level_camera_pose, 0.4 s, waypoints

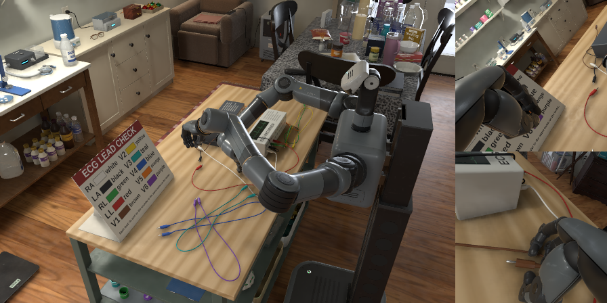R 84 1128 1468, -17 95 28, 97 10 24, 12, tips 17 27 108, 26 66 108, 6 44 75, -13 40 66. L -121 834 1255, -12 98 16, 62 20 -76, 0, tips 16 -42 122, 24 -52 125, 6 -52 125, -13 -52 121. Base. Camera 1129, 0 57 82, 100 0 0
R521782617483595528597510524012t500500500i500500500m500500500r500500500 L470708564488598516562520424000t500500500i500500500m500500500r500500500 B500500500

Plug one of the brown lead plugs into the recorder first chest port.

R521781617483595528597510524013t500500499i501503501m500500499 Lt500499500i500501500m500501499
